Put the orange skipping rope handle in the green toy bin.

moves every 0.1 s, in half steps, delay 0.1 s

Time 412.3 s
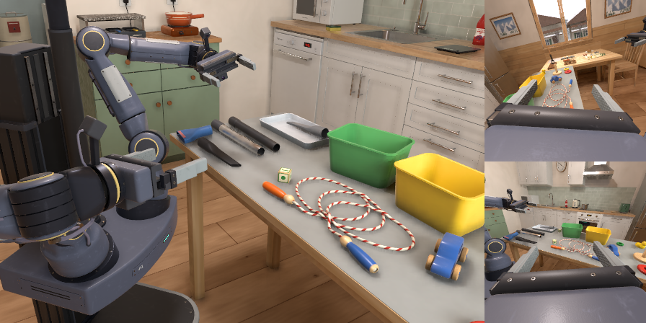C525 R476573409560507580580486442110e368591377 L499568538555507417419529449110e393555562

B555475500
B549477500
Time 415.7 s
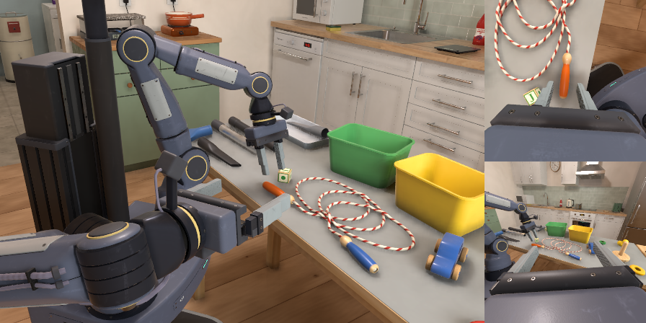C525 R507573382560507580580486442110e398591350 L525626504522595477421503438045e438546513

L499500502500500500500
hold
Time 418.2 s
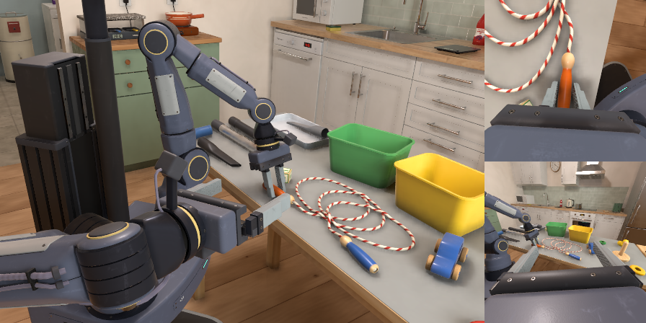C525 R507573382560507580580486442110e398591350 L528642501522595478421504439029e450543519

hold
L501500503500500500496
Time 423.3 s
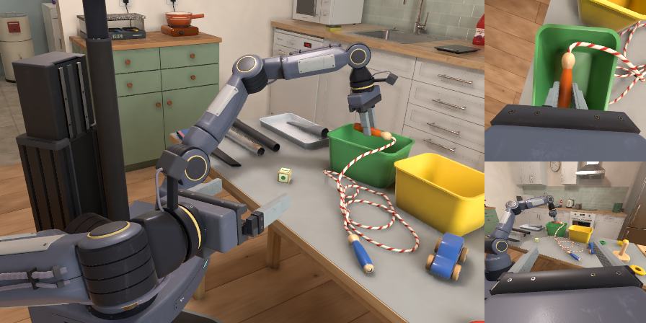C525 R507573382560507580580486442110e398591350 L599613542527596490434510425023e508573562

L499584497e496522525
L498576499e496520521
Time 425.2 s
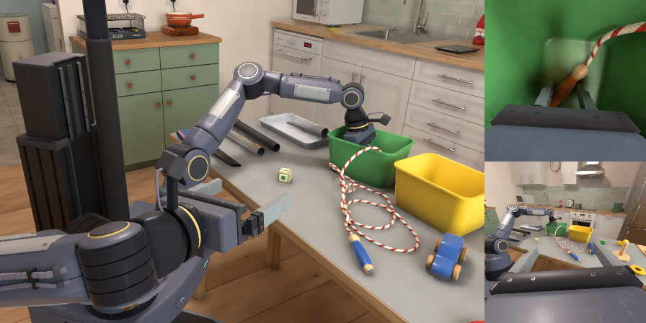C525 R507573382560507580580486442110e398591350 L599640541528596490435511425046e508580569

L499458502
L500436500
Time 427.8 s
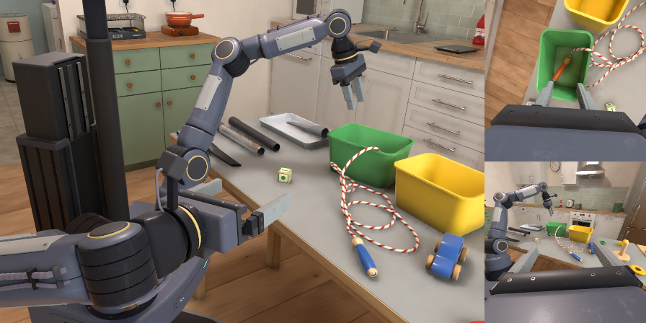C525 R507573382560507580580486442110e398591350 L585588539534594498438520424046e494560557

hold
hold
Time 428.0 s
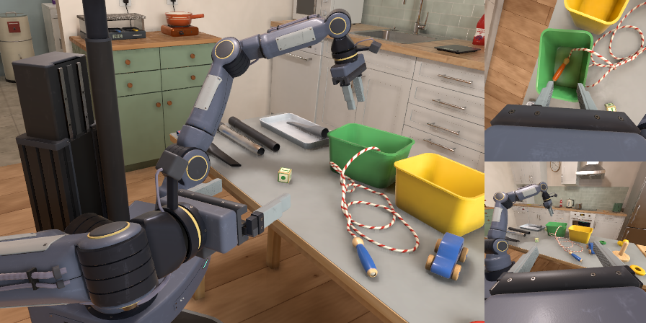C525 R507573382560507580580486442110e398591350 L585588539534594498438520424046e494560557

hold
hold
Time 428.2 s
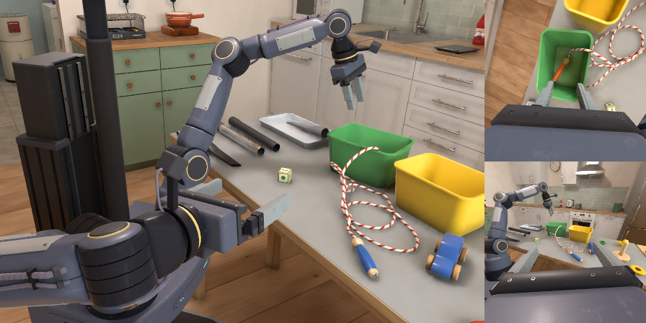C525 R507573382560507580580486442110e398591350 L585588539534594498438520424046e494560557

hold
hold
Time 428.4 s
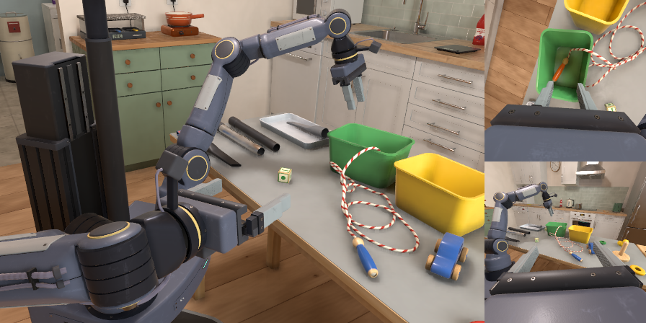C525 R507573382560507580580486442110e398591350 L585588539534594498438520424046e494560557

hold
hold
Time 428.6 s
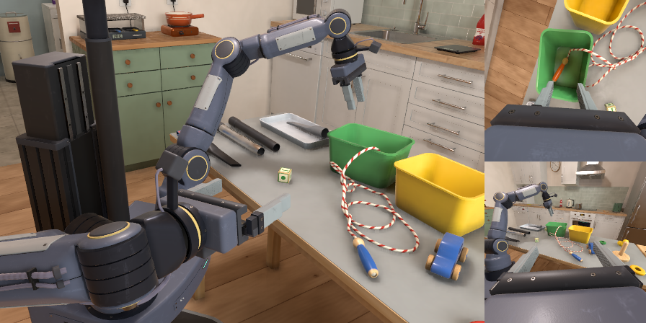C525 R507573382560507580580486442110e398591350 L585588539534594498438520424046e494560557

hold
hold
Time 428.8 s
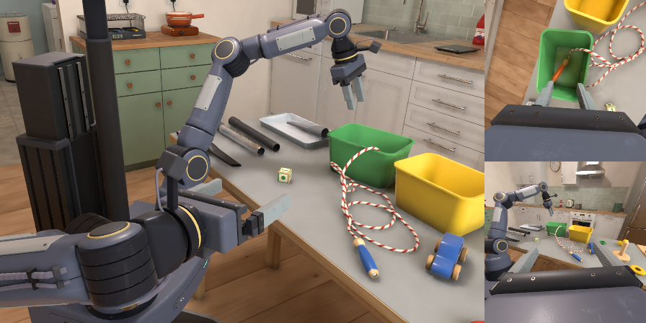C525 R507573382560507580580486442110e398591350 L585588539534594498438520424046e494560557

hold
hold
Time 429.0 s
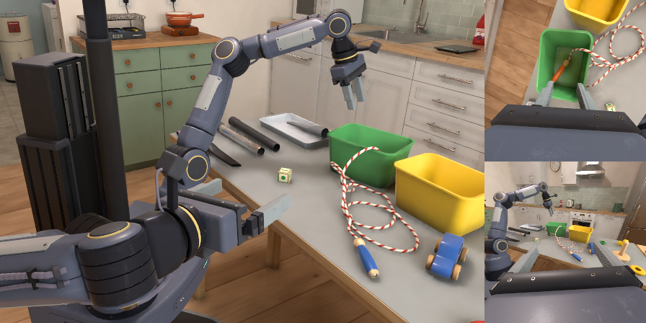C525 R507573382560507580580486442110e398591350 L585588539534594498438520424046e494560557

hold
hold
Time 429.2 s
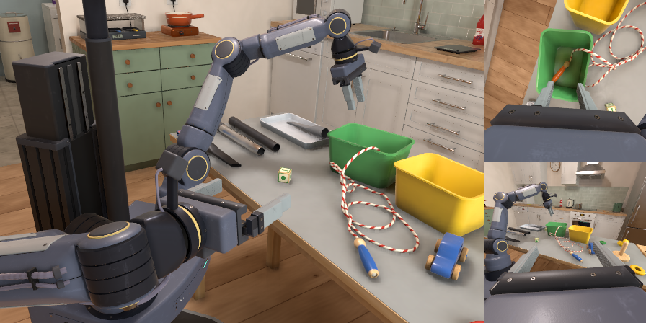C525 R507573382560507580580486442110e398591350 L585588539534594498438520424046e494560557

hold
hold
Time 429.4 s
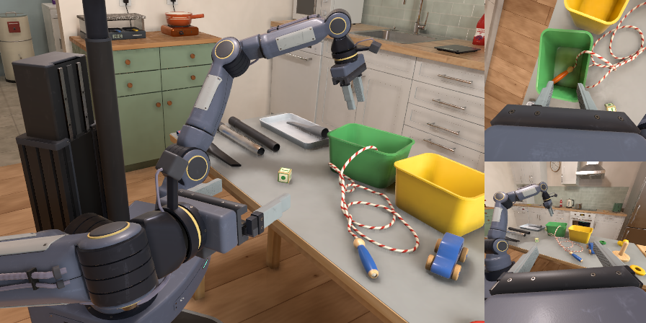C525 R507573382560507580580486442110e398591350 L585588539534594498438520424046e494560557

hold
hold
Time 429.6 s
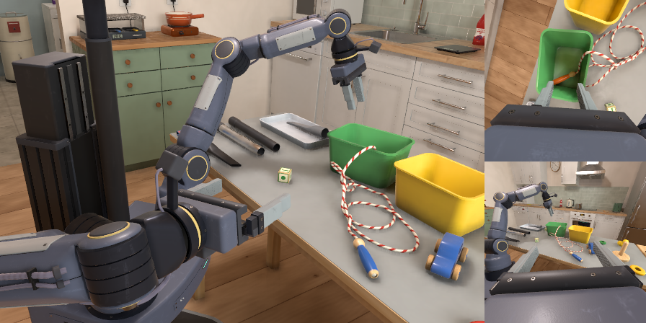C525 R507573382560507580580486442110e398591350 L585588539534594498438520424046e494560557

done
